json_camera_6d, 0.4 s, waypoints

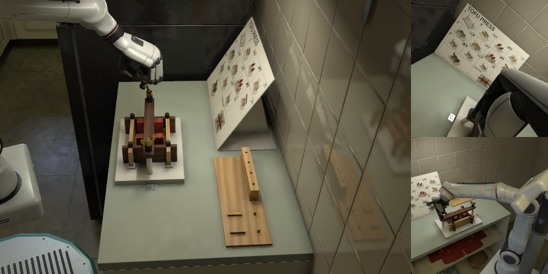R -192 -162 1462, -3 78 62, 100 -2 8, 0, tips 29 63 114, 26 59 174, 9 62 106, -14 57 94, -32 55 85. Base. Camera 950, 3 -78 -62
{"arm": {"position": [-0.192, -0.162, 1.462], "rotation": [-0.075, -0.620, 0.781, 0.997, -0.019, 0.081], "gripper": 0.000, "thumb": [0.029, 0.063, 0.114], "index": [0.026, 0.059, 0.174], "middle": [0.009, 0.062, 0.106], "ring": [-0.014, 0.057, 0.094], "little": [-0.032, 0.055, 0.085]}, "base": [0.000, 0.000, 0.000]}

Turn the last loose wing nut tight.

{"arm": {"position": [-0.162, -0.154, 1.455], "rotation": [-0.074, -0.625, 0.777, 0.997, -0.016, 0.082], "gripper": 0.000, "thumb": [0.029, 0.063, 0.113], "index": [0.026, 0.061, 0.174], "middle": [0.009, 0.062, 0.106], "ring": [-0.014, 0.057, 0.094], "little": [-0.032, 0.055, 0.084]}, "base": [0.000, 0.000, 0.000]}
